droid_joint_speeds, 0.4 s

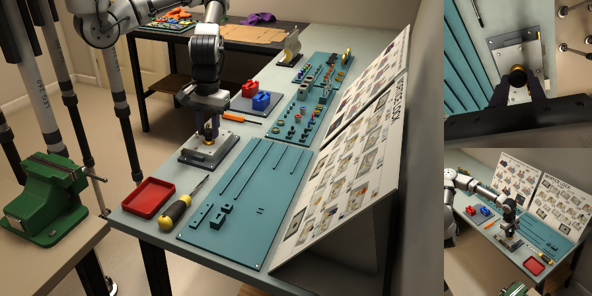R joints -57 103 98 131 85 75 19, 602 -44 63, 0 0 -100, -100 2 0, 32. Torso joints 624. Camera 967 -723 529, -36 75 -56, 91 42 -2

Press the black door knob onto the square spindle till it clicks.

[0.00, 0.00, -0.01, 0.00, -0.02, 0.00, 0.01, 0.36, 0.000]
